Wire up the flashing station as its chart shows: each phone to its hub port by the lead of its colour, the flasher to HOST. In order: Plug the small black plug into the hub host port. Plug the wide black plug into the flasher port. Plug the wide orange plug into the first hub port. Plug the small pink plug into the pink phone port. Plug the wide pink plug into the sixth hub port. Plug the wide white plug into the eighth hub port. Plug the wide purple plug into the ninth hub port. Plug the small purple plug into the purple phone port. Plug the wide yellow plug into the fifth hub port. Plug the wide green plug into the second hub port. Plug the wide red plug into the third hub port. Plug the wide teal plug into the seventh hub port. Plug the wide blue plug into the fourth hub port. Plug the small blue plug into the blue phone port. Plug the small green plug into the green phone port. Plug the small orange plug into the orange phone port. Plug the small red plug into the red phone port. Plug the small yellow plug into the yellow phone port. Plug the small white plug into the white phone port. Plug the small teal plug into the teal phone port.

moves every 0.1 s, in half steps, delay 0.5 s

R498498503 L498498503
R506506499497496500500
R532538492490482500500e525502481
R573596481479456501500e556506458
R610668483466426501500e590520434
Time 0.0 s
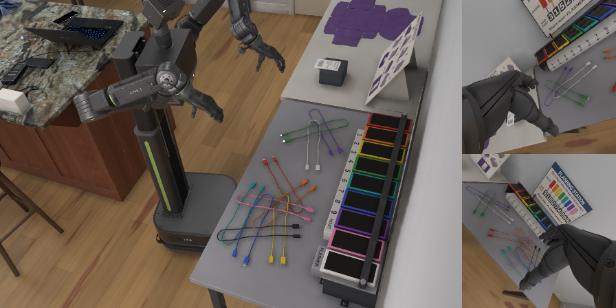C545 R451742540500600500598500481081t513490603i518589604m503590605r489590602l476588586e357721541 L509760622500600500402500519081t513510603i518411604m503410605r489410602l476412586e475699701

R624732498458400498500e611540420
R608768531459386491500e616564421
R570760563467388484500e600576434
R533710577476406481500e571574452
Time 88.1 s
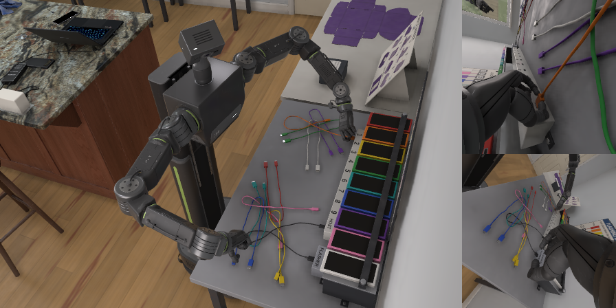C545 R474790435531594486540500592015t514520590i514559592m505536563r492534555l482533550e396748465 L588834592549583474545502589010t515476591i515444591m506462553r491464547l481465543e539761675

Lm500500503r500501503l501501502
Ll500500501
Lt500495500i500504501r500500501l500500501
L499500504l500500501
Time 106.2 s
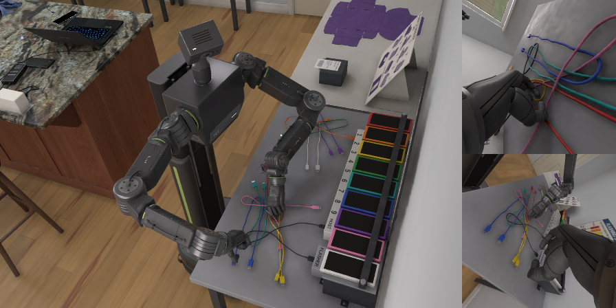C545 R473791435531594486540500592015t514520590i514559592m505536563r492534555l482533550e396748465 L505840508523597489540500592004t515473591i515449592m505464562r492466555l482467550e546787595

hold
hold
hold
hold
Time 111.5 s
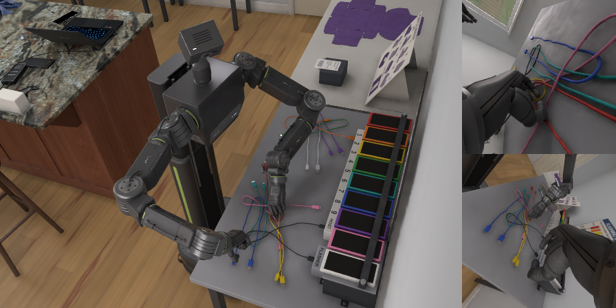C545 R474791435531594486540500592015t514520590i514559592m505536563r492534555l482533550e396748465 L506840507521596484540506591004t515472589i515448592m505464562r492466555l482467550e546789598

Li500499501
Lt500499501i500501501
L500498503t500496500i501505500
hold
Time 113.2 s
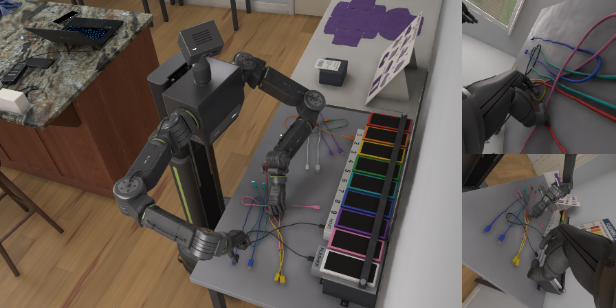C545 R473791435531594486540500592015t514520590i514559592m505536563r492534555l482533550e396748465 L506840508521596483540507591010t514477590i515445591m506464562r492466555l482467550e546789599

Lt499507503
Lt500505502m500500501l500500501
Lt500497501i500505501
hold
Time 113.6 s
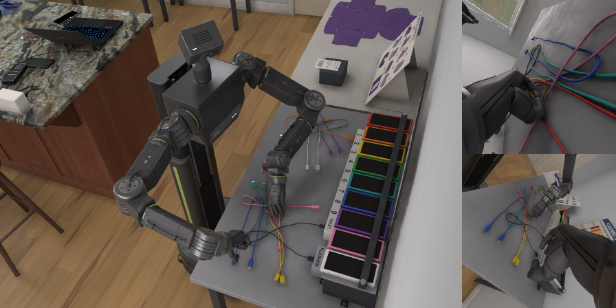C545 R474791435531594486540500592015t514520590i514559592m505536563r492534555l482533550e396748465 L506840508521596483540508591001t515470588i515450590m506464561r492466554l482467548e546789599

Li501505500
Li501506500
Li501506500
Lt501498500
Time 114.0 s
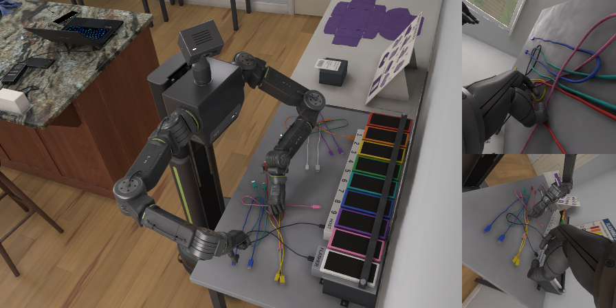C545 R473791435531594486540500592015t514520590i514559592m505536563r492534555l482533550e396748465 L506840508521596483540508591007t514475590i515447592m506464562r492466555l482467550e546789599

Lt501496500i501505499
Lt500496500i500505499
Lt500495500
Lt500498499i500504498
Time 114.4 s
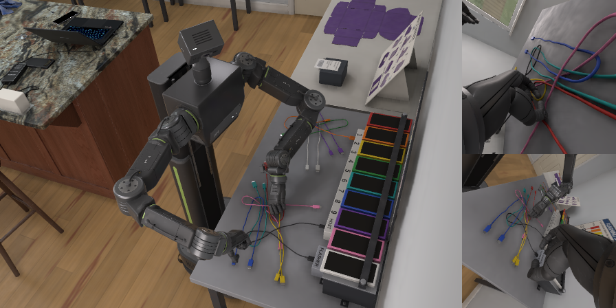C545 R474791435531594486540500592015t514520590i514559592m505536563r492534555l482533550e396748465 L506840508521596483540508591000t514471591i516454592m506464563r492466555l482467550e547789599

Lt501490494i502510493m500500499r500500499l500500499
Lt503480486i504518484m500500497r500500497l501500498
Lt505474479i506523477
Li506522478m500500497l501499498
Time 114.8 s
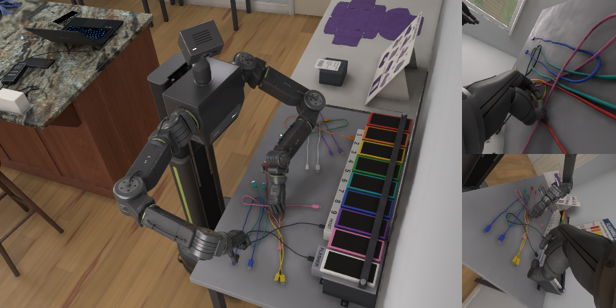C545 R474791435531594486540500592015t514520590i514559592m505536563r492534555l482533550e396748465 L506840508521596483540508591000t514469591i516457592m506464563r492466555l482467550e547789599

Lm500500497r500500498l501500498
Lr500500498
Lm500500497r500500498l500500498
Lr500500498l500500498
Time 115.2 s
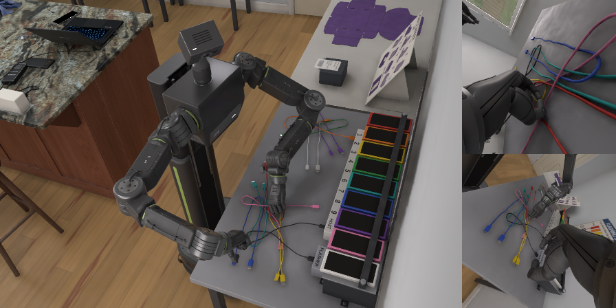C545 R474791435531594486540500592015t514520590i514559592m505536563r492534555l482533550e396748465 L506840508521596483540508591000t515468591i516458591m506464560r492466553l482467548e547789599

L499502502m500500497r500500498
Lr500500498l500500498
Lm500500498r500499498
Lm500499498l500499499
hold
Lr499499499
Ll500499499
hold
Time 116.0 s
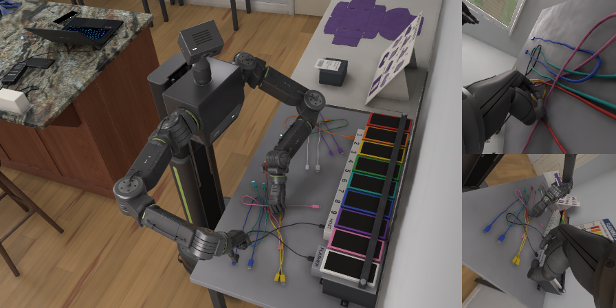C545 R474791435531594486540500592015t514520590i514559592m505536563r492534555l482533550e396748465 L506840508521596483540508591000t515468591i516458591m506464554r492466548l482467544e546789599

Lr500499499
hold
L499500502500502500500t505475480
L497484498502508501500t503481487i504516486m500500502r500500501l500500501
L496468492503520500500t501495496i501501496m500501506r500501503l500501503
L498460486504548495500t500507499i499489500r500502507l501502506
L501462483502576491500t500509500i498487500m499500508r500501504l500501504
L506468482499596489500t500510501i498488501
L513472480493604489500t500505501i499495501r500500502l500500501
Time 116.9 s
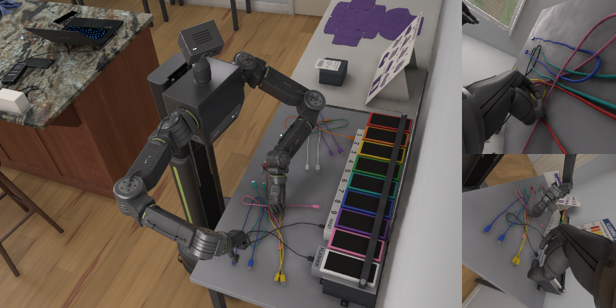C545 R474791435531594486540500592015t514520590i514559592m505536563r492534555l482533550e396748465 L506840508521596483541508591000t515468591i516458591m506463553r492464547l482465543e547788599

L516476480489608491500t500501500m500500501l501501502
L513478480488606493500i500501500
L507482485488590496500t500499500r500500502
L503486490490570497500i500501500
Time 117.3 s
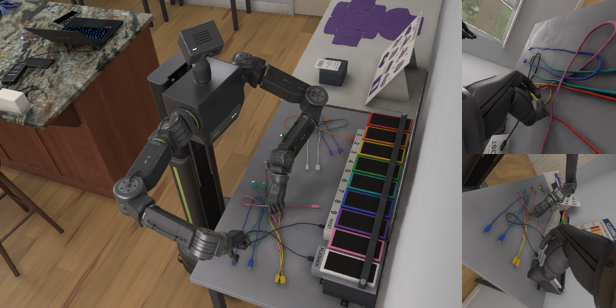C545 R474791435531594486540500592015t514520590i514559592m505536563r492534555l482533550e396748465 L505835505518596479566504575006t515474590i515447591m505464561r492466552l482467548e550775593

L501492496492542497500i500501500l500499501
L500496500496522499500
hold
hold
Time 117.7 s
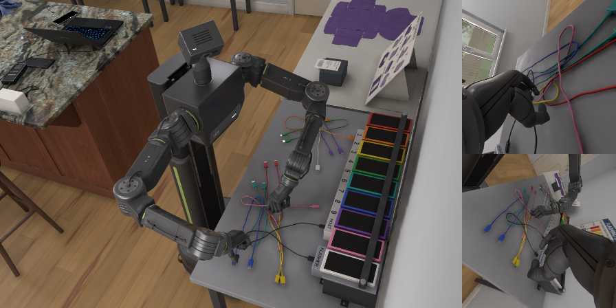C545 R474791435531594486540500592015t514520590i514559592m505536563r492534555l482533550e396748465 L508831501508594467597501525010t515476590i514444592m505463563r492466554l482468549e548774588

hold
hold
L498512503500502500500
L496526502500506503500
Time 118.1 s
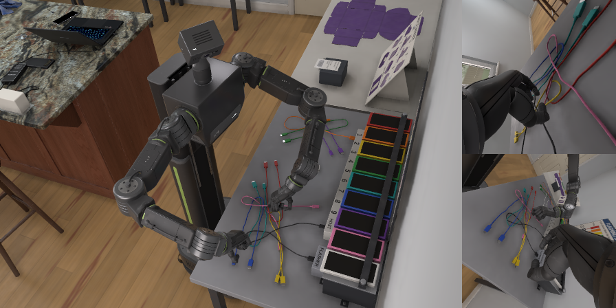C545 R473791435531594486540500592015t514520590i514559592m505536563r492534555l482533550e396748465 L507830500500593462600500501009t515476590i515445592m505463562r492466556l482467550e546776585

L494536501502510504500
L494540501501512506500
L494536501
L498532503
L499522502
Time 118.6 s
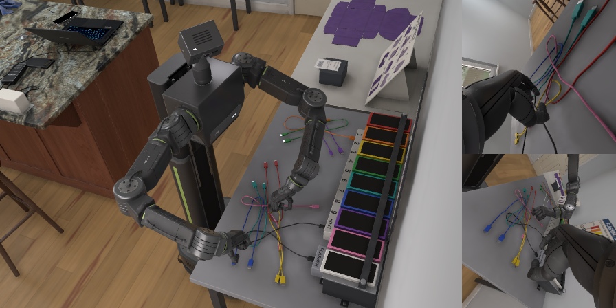C545 R474791435531594486540500592015t514520590i514559592m505536563r492534555l482533550e396748465 L507831500499593462600501500009t515476590i515445592m505463562r492466556l482467550e545777585

L500514503
hold
hold
hold
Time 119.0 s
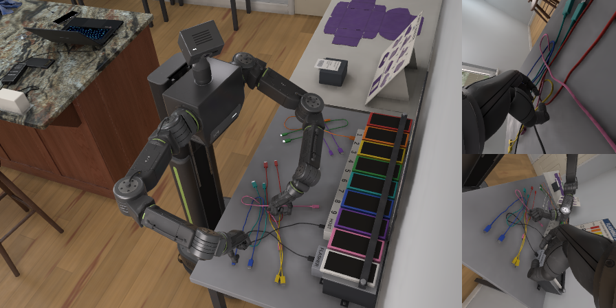C545 R474791435531594486540500592015t514520590i514559592m505536563r492534555l482533550e396748465 L507837499494593463600504494009t515476590i515445592m505463562r492466556l482467550e542782583

Lt500496500i501505500
hold
Li500505500
Lt500498500i500505500
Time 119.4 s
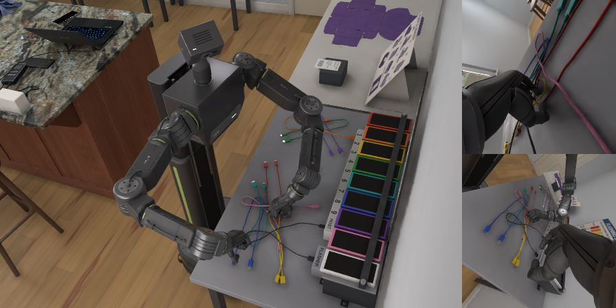C545 R473791435531594486540500592015t514520590i514559592m505536563r492534555l482533550e396748465 L507840499494593463600504494009t514476590i514445592m505463562r492466556l482467550e541783583

Li500505500
Lt500499500i501505500
Lt500497500i501505500
Lt500496500i501505500
Lt500496500i500505500
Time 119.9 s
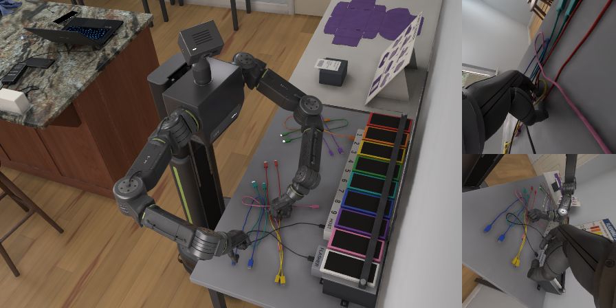C545 R473791435531594486540500592015t514520590i514559592m505536563r492534555l482533550e396748465 L507840499494593463600504494003t515472590i515450592m505463562r492466556l482467550e541783583

Lt500496500i500505499
Lt500495500
Lt500499499i500502499
L499502502t501489493i502511492m500500499r500500499l500500499
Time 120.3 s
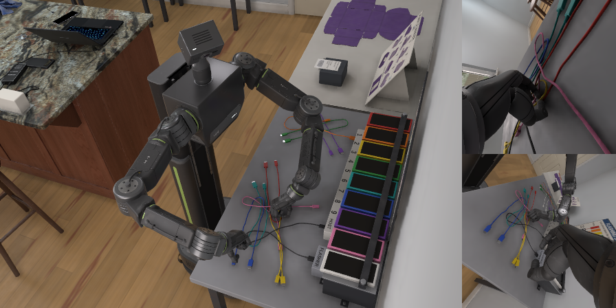C545 R473791435531594486540500592015t514520590i514559592m505536563r492534555l482533550e396748465 L507840499494593463600504494000t515470591i516455592m505463562r492466556l482467550e541783583

Lt503480485i505519484m500500497r500500497l500500498
Lt505475480i506523478
Lm500500497l501500498
Lm500500497r500500498l501500498
Lr500500498
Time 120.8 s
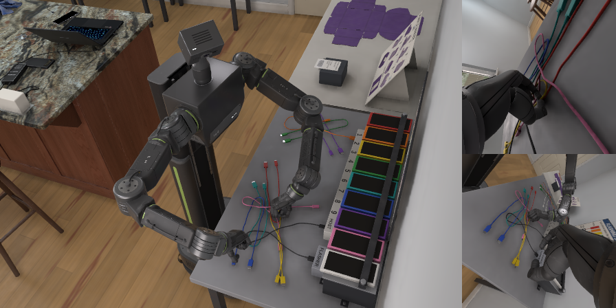C545 R474791435531594486540500592015t514520590i514559592m505536563r492534555l482533550e396748465 L507839499494593463600503494000t515468591i516456592m505464562r492466556l482467550e542783583

Li506522479m500500497r500500498l500500498
Lr500500498l500500498
Lm500500497r500500498
Lr500500498l500500498
Lt505476480m500500498r500500498
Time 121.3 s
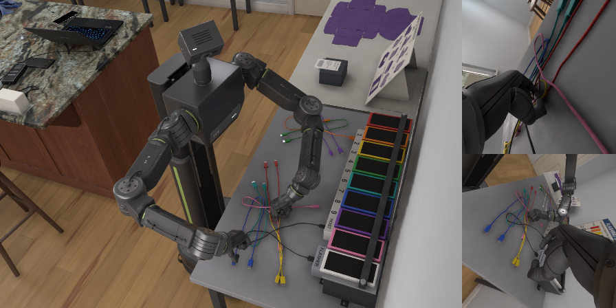C545 R474791435531594486540500592015t514520590i514559592m505536563r492534555l482533550e396748465 L507840499494593463600503494000t515467590i516457591m505463556r492466551l482467546e541783583

Lm500499498r500499498l500499498
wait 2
L499490504r499499499l500499499
L501480506e507484501
L499472507t504477482i505522481
L499470507t503481486i504519485m500499499r500499499
L501470508t502485490i503515489l500499499
L501470508t502487492i503513491r500499499
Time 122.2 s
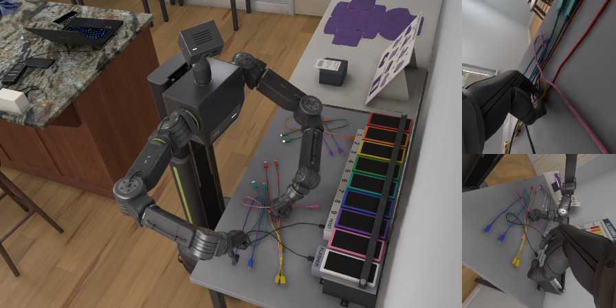C545 R474791435531594486540500592015t514520590i514559592m505536563r492534555l482533550e396748465 L507840499494593463600504494000t515467590i516457591m505462553r492465548l482466543e542783583

L499478507
L499486504l500500501
Lm500501501r500500501
hold
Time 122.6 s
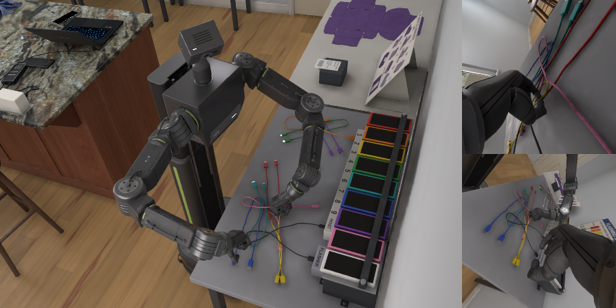C545 R474791435531594486540500592015t514520590i514559592m505536563r492534555l482533550e396748465 L507836500495593463600503494000t515467591i516457592m505462552r491464547l482465542e543780584

hold
hold
L505484517498498499500
L508470532500496497500
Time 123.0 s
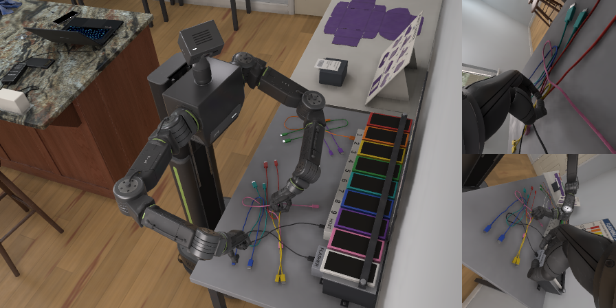C545 R474791435531594486540500592015t514520590i514559592m505536563r492534555l482533550e396748465 L507832501494593463600503494000t515468591i516457592m505461552r491464546l481464542e544779584

L516464554500492497500
L522468569501492498500t502485491i503514490l501501500
L529478583500492500500e541480581
L531486590500494500500t503482489i504516487
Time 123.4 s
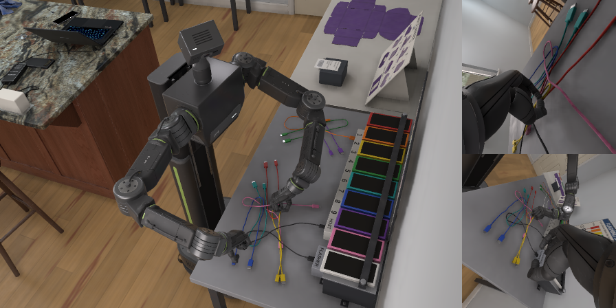C545 R474791435531594486540500592015t514520590i514559592m505536563r492534555l482533550e396748465 L507832501494593463600503494000t515468591i516457592m505462552r491464547l481464543e545778585

L534494596501494498500t503480487i504518485
L533496597501494498500t504478484i505520482
L533498597501494498500t505476482i506522480
L533498597501494498500t505475479i506523477e516488596
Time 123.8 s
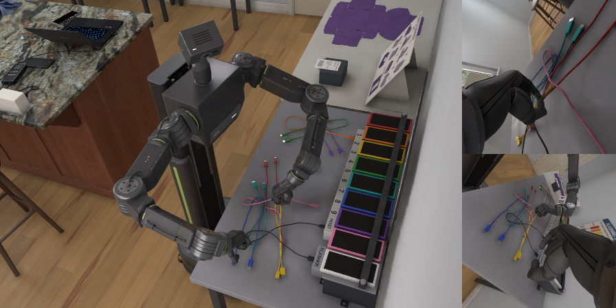C545 R474791435532594486540500592015t514520590i514559592m505536563r492534555l482533550e396748465 L510827509497593462600502498000t515468591i516457592m505462552r491464547l481465543e551775595

L533498597501494498500e510486597
L534498596501494498500e506482596
L530498585500494500500
L524498573t505475479
